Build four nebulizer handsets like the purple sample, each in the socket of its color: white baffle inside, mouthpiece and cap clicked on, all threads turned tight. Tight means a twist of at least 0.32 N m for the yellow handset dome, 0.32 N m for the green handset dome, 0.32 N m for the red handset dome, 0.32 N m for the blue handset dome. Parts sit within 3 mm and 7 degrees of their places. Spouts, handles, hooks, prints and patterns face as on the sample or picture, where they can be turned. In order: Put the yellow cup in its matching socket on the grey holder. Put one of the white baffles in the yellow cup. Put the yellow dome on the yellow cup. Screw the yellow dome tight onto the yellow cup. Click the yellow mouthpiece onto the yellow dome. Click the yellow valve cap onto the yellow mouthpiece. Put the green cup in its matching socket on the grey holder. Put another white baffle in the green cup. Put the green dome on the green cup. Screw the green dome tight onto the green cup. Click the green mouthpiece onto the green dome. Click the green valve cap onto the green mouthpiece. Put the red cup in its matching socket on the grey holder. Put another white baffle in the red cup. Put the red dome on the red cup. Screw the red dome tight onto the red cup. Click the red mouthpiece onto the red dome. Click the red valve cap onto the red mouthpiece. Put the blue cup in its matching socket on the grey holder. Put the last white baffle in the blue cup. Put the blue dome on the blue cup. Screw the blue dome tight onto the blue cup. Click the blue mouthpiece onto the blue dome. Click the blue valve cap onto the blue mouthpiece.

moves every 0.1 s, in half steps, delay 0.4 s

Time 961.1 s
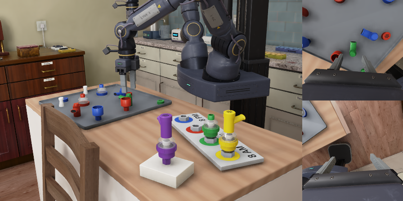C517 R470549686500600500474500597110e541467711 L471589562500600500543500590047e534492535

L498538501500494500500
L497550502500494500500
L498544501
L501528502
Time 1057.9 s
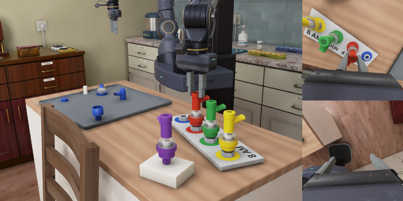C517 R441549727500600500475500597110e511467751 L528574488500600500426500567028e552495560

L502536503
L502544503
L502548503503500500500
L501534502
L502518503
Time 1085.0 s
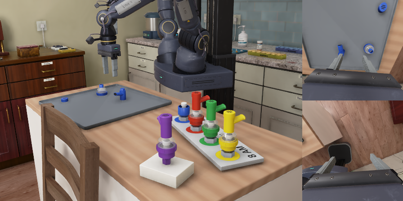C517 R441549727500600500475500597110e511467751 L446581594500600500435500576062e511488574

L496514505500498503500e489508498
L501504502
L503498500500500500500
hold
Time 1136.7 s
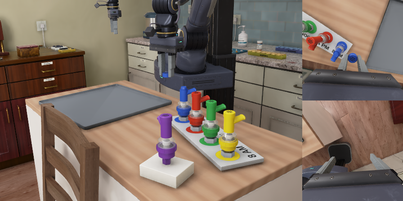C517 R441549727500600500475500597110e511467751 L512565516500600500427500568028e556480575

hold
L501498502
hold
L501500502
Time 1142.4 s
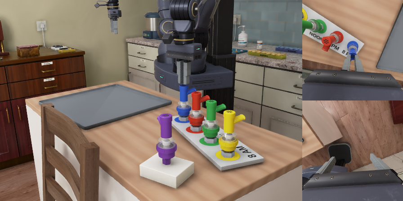C517 R441549727500600500475500597110e511467751 L521571510500600500428500569012e558483573

hold
L503524500
L503536500
L503542500
L503544500
L502534499
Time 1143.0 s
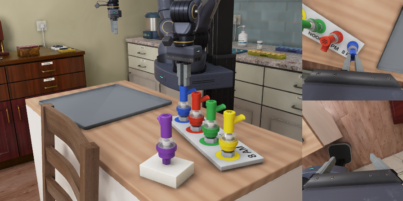C517 R441549727500600500475500597110e511467751 L521572510500600500428500570012e558483572

L501504494500500500500
hold
R500498500
hold
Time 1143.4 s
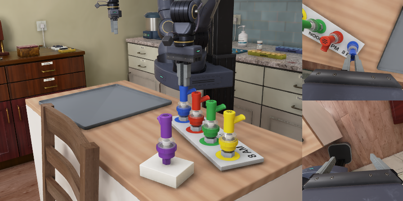C517 R441550728500600500475500597110e511467751 L521572511500600499428501570012e558483572

L500506500
hold
L501512502500500500500
L502518503501500502500
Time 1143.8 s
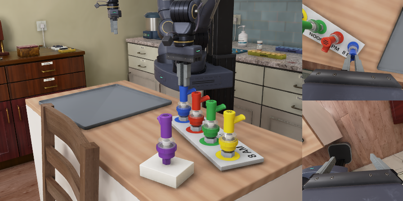C517 R441549727500600500475500597110e511467751 L521571510500600499428501570012e558483572

L501520502
L500520500
hold
hold
L500502500502500499540
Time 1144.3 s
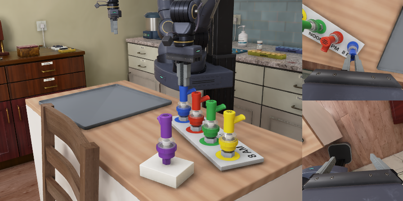C517 R441549728500600500475500597110e511467751 L521572510500600500428500570012e558483572

L501482502502500499540
L502456506498500501540
L504434519498500501540
L508430537500500500540
L510436550500500500536
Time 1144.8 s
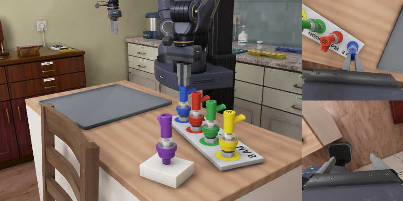C517 R441550727500600500475500597110e511467751 L521571510500600501428500570012e557483573

R501500502 L512448556
L512462556
L509476546
L506488531
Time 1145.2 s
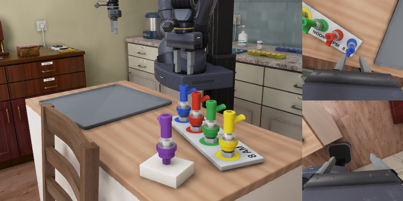C517 R441549727500600500475500597110e511467751 L522558516500600500428500569052e555474584

L503494518
hold
hold
L503500500
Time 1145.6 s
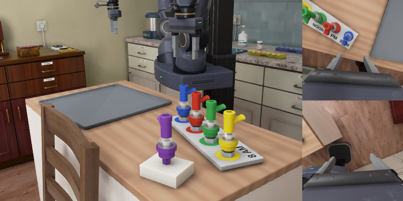C517 R441549727500600500475500597110e511467751 L523551526500600500428500569069e551468596

hold
hold
hold
hold
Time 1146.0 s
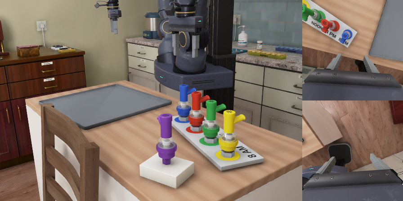C517 R441549727500600500475500597110e511467751 L524550527500600500428500569069e550467597

hold
hold
hold
hold
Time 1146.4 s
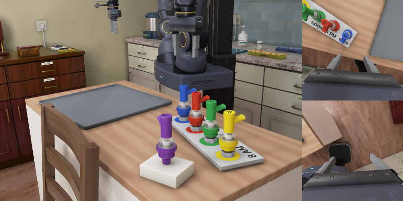C517 R441549727500600500475500597110e511467751 L524550527500600500428500569069e550467597

hold
hold
hold
hold
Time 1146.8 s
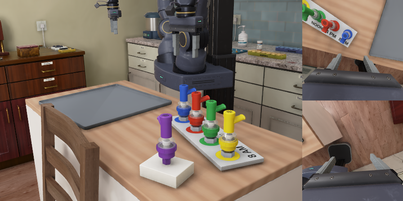C517 R441549727500600500475500597110e511467751 L524550527500600500428500569069e550467597

done
